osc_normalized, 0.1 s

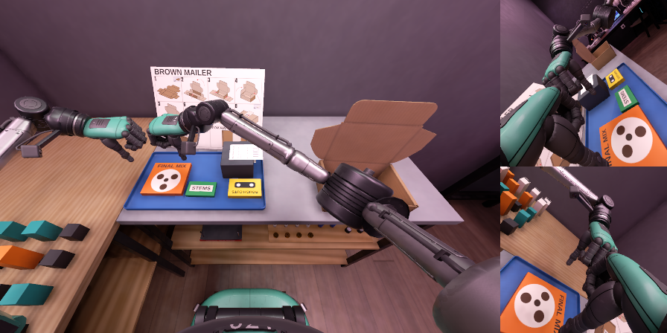R 506 255 946, 15 39 -91, 9 91 40, 31, tips 20 -13 123, 20 32 79, 6 34 78, -9 31 73, -19 32 68. L 506 318 936, 15 -39 -91, -6 91 -41, 31, tips 20 12 123, 20 -33 78, 6 -34 78, -9 -31 72, -20 -31 72. Base. Head 0 41. Camera 141 1 1285, 66 0 -75, 0 -100 0

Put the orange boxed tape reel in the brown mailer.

[0.001, 0.006, -0.133, 0.000, 0.000, 0.000, 0.35, 0.000, 0.000, 0.000, 0.000, 0.000, 0.000, 0.000, 0.000, 0.000, 0.000, 0.000, 0.000, 0.000, 0.000, 0.000, 0.001, 0.003, -0.125, -0.001, 0.001, -0.009, 0.36, 0.000, 0.000, 0.000, 0.000, 0.000, 0.000, 0.000, 0.000, 0.000, 0.000, 0.000, 0.000, 0.000, 0.000, 0.000, 0.000, 0.000, 0.000, 0.000, 0.000]
